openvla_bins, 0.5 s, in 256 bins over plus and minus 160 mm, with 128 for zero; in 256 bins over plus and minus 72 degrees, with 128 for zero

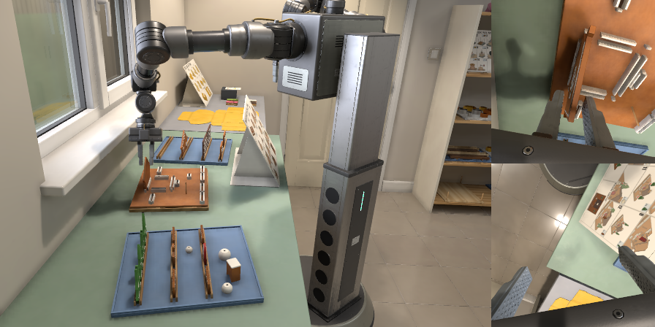R 178 -386 1715, -3 92 38, -77 22 -59, 110. L -354 -5 1348, 0 100 4, 99 -1 11, 25. Base. Camera 636, 3 -92 -38

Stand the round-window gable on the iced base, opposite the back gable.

128 128 128 128 128 128 255 128 116 128 128 128 128 93 128 128 128
